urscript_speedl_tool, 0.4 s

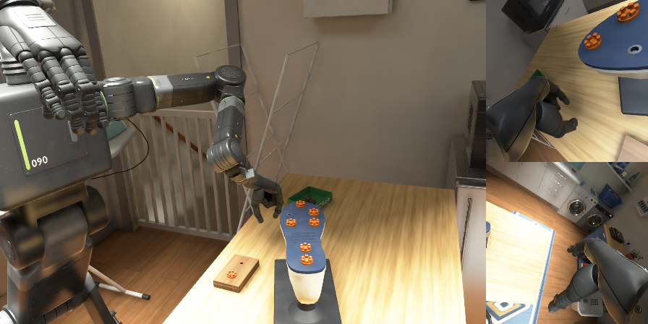R -230 121 527, 0 100 0, 78 0 -62, 96, tips 15 -12 123, 21 106 124, 4 106 125, -13 107 122, -28 104 102. L 34 543 1012, 0 100 0, -89 0 -46, 18, tips 15 -24 124, 15 -70 125, 7 -43 74, -10 -40 66, -21 -39 60. Base. Camera 1480, -2 35 94, 100 6 0

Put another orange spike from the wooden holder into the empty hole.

speedl(in_tool([-0.001, 0.000, 0.000, 0.00, 0.00, 0.00]), a=5) # right
rq_move(0) # right
set_thumb([0.000, 0.000, 0.000]) # right
set_index([0.000, 0.000, 0.000]) # right
set_middle([0.000, 0.000, 0.000]) # right
set_ring([0.000, 0.000, 0.000]) # right
set_little([0.000, 0.000, 0.000]) # right
speedl(in_tool([0.131, 0.242, 0.009, 0.00, 0.00, -0.18]), a=5) # left
rq_move(207) # left
set_thumb([0.000, 0.000, 0.000]) # left
set_index([0.000, 0.000, 0.000]) # left
set_middle([0.000, 0.000, 0.000]) # left
set_ring([0.000, 0.000, 0.000]) # left
set_little([0.000, 0.000, 0.000]) # left
set_base([0.000, 0.000, 0.000])
